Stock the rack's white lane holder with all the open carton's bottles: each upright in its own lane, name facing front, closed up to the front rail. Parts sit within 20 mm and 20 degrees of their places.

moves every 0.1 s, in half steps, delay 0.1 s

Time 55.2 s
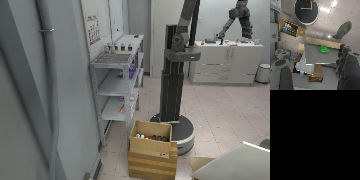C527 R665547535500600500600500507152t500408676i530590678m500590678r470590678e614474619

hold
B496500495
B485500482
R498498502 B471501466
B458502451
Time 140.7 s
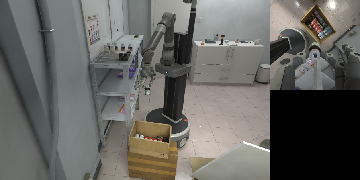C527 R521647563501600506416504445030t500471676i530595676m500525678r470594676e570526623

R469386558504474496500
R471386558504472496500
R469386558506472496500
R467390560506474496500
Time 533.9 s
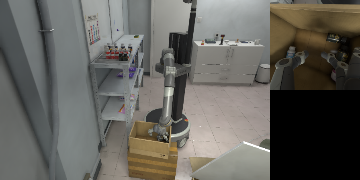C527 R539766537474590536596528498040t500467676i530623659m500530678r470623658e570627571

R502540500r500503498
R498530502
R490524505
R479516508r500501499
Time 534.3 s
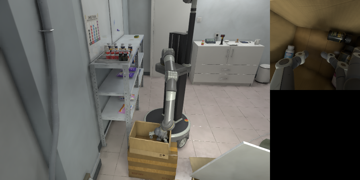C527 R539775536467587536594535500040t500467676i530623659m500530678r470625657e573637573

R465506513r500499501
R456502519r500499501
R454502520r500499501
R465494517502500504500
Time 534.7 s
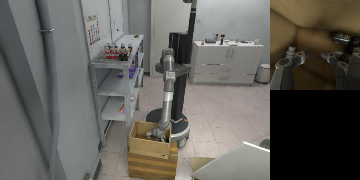C527 R532776539468588535594534500040t500467676i530623659m500530678r470627655e569637573

R479478510
R510476497
R544484481r500499501
R554504480
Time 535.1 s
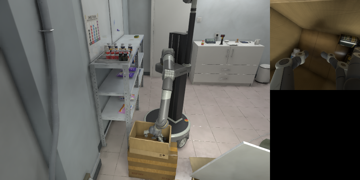C527 R529773540468588535594535500040t500467676i530623659m500530678r470626656e568633572

R537524485
R514536495
R500538502
R485528507e479530512
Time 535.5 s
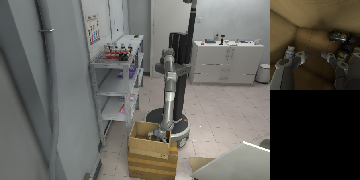C527 R537777537467587536594535501040t500467676i530623659m500530678r470625657e572640573

R469514512e471506506
R467490511
R483462509
R494444502
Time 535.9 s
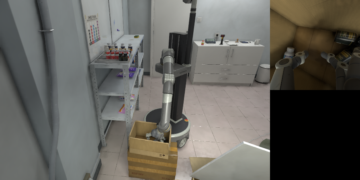C527 R532780540467587536594535501040t500467676i530623659m500530678r470625657e568642574

R498442500
R500456500
R500480500
hold
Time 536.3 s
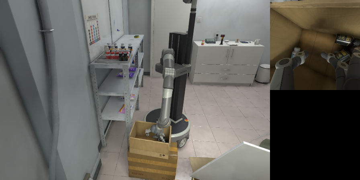C527 R531769539467587535594535501040t500467676i530623659m500530678r470625657e568628571

hold
hold
R500470500t500501499i500502498m500498499
R500438500t500505500m500496500
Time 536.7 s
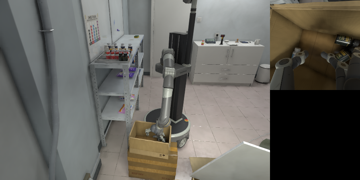C527 R531768540467587536594535501040t500467676i530623659m500530678r470625657e568628571

R500410498t500503499i500501499m500495499r500499501
R500398500t500503500i500502498m500497500r500499500
R500390500500504500500t500505500m500496500
R502396502496512502500t500502500i500502498m500497500
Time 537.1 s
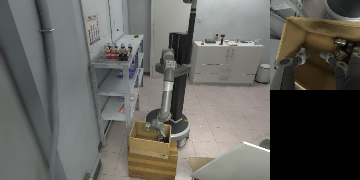C527 R531751539467588535594535501033t500470676i530622659m500526678r470624658e568609570

R506434500488528505500t500503500i500499500m500496499r500499500
R510476501481544509500t500501500i500503497m500499500r500505496
R510496501479552510500t500503499i500502498m500496499r500504497
R510500499477552510500t500502500i500506494m500501500r500507494
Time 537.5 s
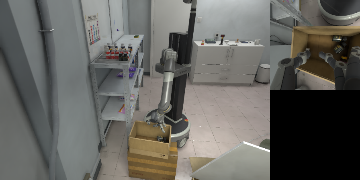C527 R532736540470590533590537479026t500473676i530618662m500523677r470618663e568594572

R510500499477552508500i500504496m500497499r500503497
R512500501477554508500i500503497m500502501r500503497
R510500501479554506500e512484503
R510500501480552504500i500503497e510484503
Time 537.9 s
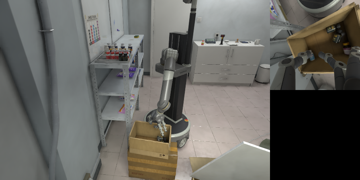C527 R535736539476593528570536439023t500475675i530618663m500521677r470623658e570590572

R510500499480554504500i500503497e504486502
R510500501482554505500e500486504
R512502501484554505500i500505496
R512502503484556503500i500506495
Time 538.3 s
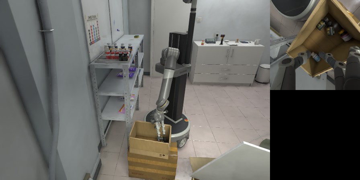C527 R537737539483596522537527411025t500475676i530616665m500523678r470625657e571587573

R510500501484554501500
R508500501484554501500i500505496
R510500501486556499500i500505496
R512500501488556499500i500505496
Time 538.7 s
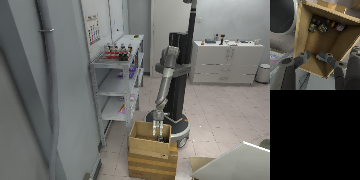C527 R539737539488598517501517401025t500475676i530619662m500523678r470625656e571585574

R510500501488556499500i500503497
R512502501488556497500
R510500499490556495500
R510500501490556495500
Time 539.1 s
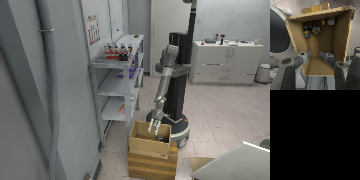C527 R542737539496599510454507411025t500475676i530624658m500523678r470625656e570583574

R510502501492556495500
R510502501493556493500
R510502501494556494500
R510500501495556492500
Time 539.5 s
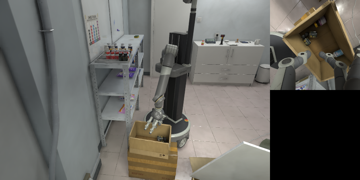C527 R545738539502600505421505439025t500475676i530624657m500523678r470625656e568581575

R510500501495556492500
R510502501497558492500e490496503
R512502499497556490500e490496503
R512500499499556488500
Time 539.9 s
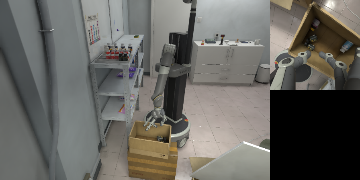C527 R547738539509600499403509478025t500475676i530624657m500523678r470625656e566580576

R508500501499556488500
R508502501499556488500
R510506501501554486500
R510514501503552486500
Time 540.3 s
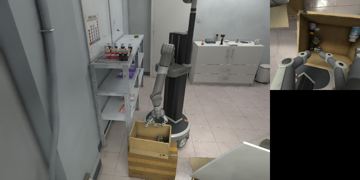C527 R549738539516598493404517521025t500475676i530624657m500523678r470625656e562580577

R508546501503536490500
R504576500500516494500
R500592500498506498500
R500592500
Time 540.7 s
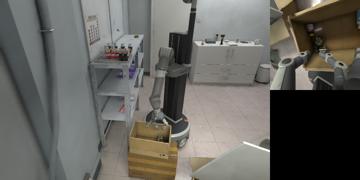C527 R551748539521597490415523547025t500475676i530624657m500523678r470625656e557589575

R500590502
R500588500
R506576498
R510558497
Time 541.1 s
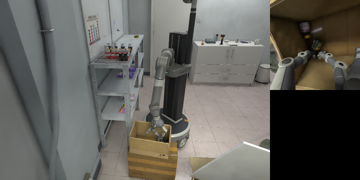C527 R551768539521597489415524548025t500475676i530624657m500523678r470625656e553607573

R506530498
R502508500
R500500500
R500500500
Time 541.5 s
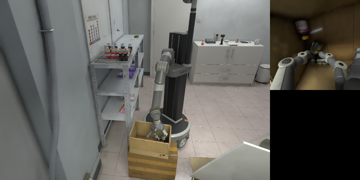C527 R553776538521597489415524547025t500475676i530624657m500523678r470625656e553615573

hold
hold
R500500498506506500500
R500500494514512501500
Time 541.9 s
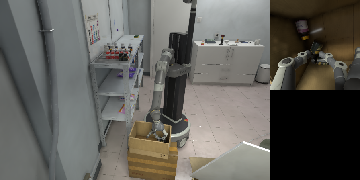C527 R553776538521597489416524548025t500475676i530624657m500523678r470625656e553615573

R501500490520518504500
R499500490522524506500
R501498488523526508500
R501502488523524508500
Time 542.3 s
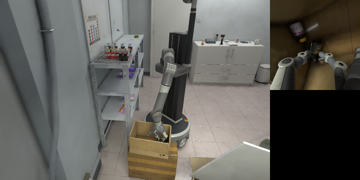C527 R552776537518598500424513564025t500475676i530624657m500523678r470625656e568619570

R501518488519522508500
R499534492515518507500
R500540496
R500538500
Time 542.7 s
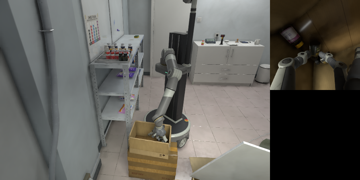C527 R553781535513598512434500575025t500475676i530624657m500523678r470625656e580631571

R498532502
R500522500
R500510498
R498504500
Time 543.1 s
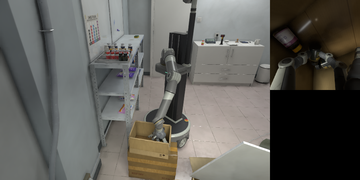C527 R553786535513598512434500575025t500475676i530624657m500523678r470625656e579638572

R494504498496500506500
R489504491491500511500t500499501
R487502489489500513500m500499500
R485502489489500513500
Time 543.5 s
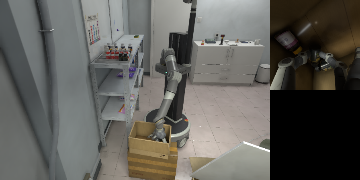C527 R551787533508599508434500575027t500474676i530624657m500524678r470625656e580637572

R485502489487500513500
R487502489487500515500t500501500m500498500
R487502489489500515500
R485502489489500515500
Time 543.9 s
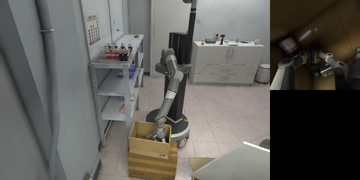C527 R548787531498600499434500575027t500473676i530624657m500524678r470625656e583634571

R485502489489500515500t500502499
R485502489487500513500m500497499
R485502489487500513500
R485502489489500515500
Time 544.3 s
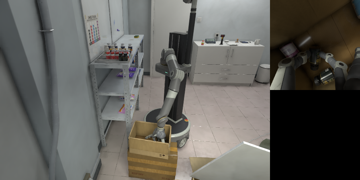C527 R544787528489599490434500575027t500474676i530624657m500524678r470625656e585633571

R487502489489500515500t500502499
R487502489489500513500t500503499
R485502489489500513500m500496499
R489502491489500513500
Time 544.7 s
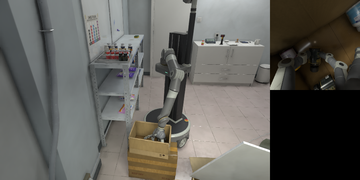C527 R541787525479596482434500575027t500474676i530624657m500524678r470625656e585632571

Rt500503500
R496498500
R500484500
R500468500m500496499
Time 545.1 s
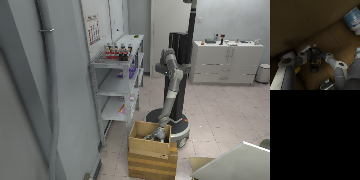C527 R540786524474594478434499575026t500475676i530624657m500523678r470625656e583631571

R500460498t500501500m500498500
R500464502t500499500m500502501
R500478502
hold
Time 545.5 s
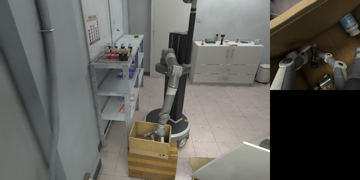C527 R540779524474594478434500575022t500476676i530624657m500521678r470625656e580623570

Rt500499500
hold
Rt500498500m500502500
R506498506502496494500t500498500
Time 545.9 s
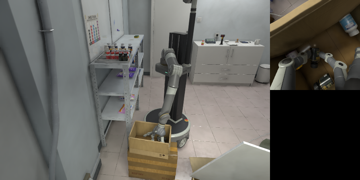C527 R540778524474594478434500575024t500475676i530624657m500523678r470625656e581622569

R513496513509492487500t500496500m500504500
R519496520512490479500
R524498526514488473500t500497500m500503500
R524496526516486473500t500497500m500503500e472490502
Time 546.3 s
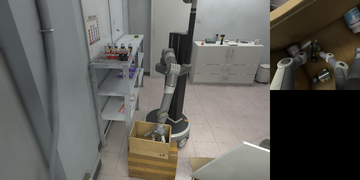C527 R543778527486598483430502571031t500471676i530624657m500526678r470625656e576620569

R524496524514486473500t500497500m500504500e480496502
R520498522512490477500t500497500
R513498517507492483500
R507498509505496490500
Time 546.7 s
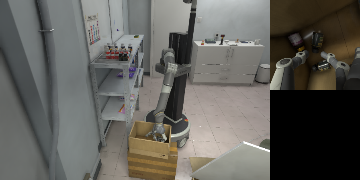C527 R548777532505600492425509565038t500468676i530624657m500530678r470625656e571618570

hold
hold
R502522504
R504542504
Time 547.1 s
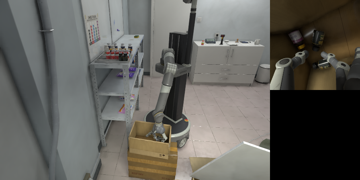C527 R549778533507600494424510565039t500468676i530624657m500530678r470625656e569619570

R506548504
R506544502
R504534502
R500524502
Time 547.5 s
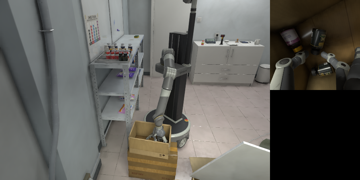C527 R550788534508600494424510565039t500468676i530624657m500530678r470625656e569628571

R498520500
R500518500
R500510498
hold
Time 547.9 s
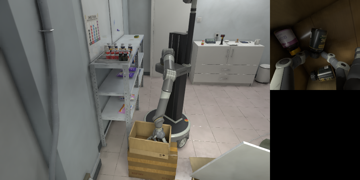C527 R550792534508600494424510565039t500468676i530624657m500530678r470625656e569633572

hold
hold
R498500500500502498500
R498500498500506498500
R496500496500508500500
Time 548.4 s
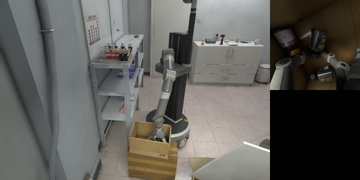C527 R550792534508599494425510565039t500468676i530624657m500530678r470625656e569634572

R496500496500508500500
R496500498500510500500
R496500498500508500500
R498500500502504500500
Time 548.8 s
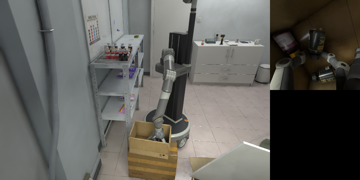C527 R549792533508599493430510570039t500468676i530624657m500530678r470625656e569634572

hold
R500500500
hold
Rt500505500m500495500
Rm500494500
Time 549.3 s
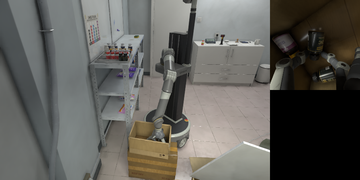C527 R549792533508600494431510572039t500468676i530624657m500530678r470625656e570635572

Rt500505500
Rt500505500m500494500
Rt500503499i500499501m500496498r500498502
Ri500494505m500495498r500493506
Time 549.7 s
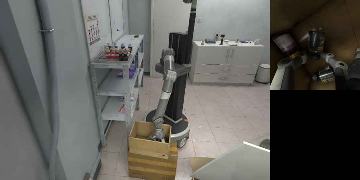C527 R549792533508600494431510572031t500472676i530624657m500526679r470625656e570635572

R500496500i500493506
R498476498500500498500i500492506r500493506
R494452494502500498500i500492506r500493505
R485430487510500495500
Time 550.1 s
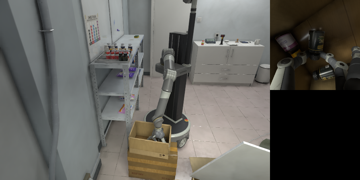C527 R549789533508599494431510572031t500472676i530617663m500526678r470618663e570633572

R478420480519500491500i500495503
R474412474525498490500i500497502r500497502
R478410478525498490500
R485406485516500495500
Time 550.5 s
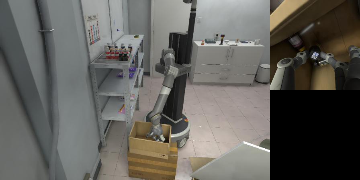C527 R544771529514599508431504572031t500472676i530611667m500526678r470612667e572625570

R491402493508500503500
R496398496497498508500
R500396500491498513500
R502396502489500515500
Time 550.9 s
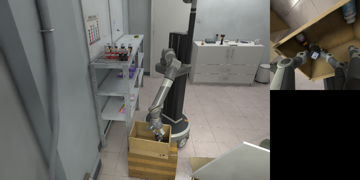C527 R543753527512599510431501572031t500472676i530611668m500526678r470611667e576609569

R504402502489500513500e553404516
R502420502491500511500e543428515
R500444502495500510500
R500470500
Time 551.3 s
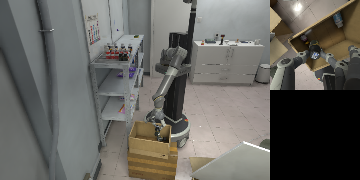C527 R543730527501600501431501572031t500472676i530611668m500526678r470611667e586587572

hold
R500500500500500500500
R498500502
hold
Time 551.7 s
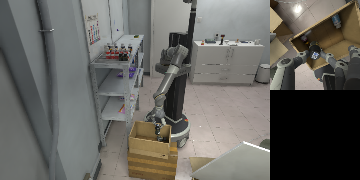C527 R543728527500600500431500572031t500472676i530611668m500526678r470611667e588584573

hold
hold
hold
hold
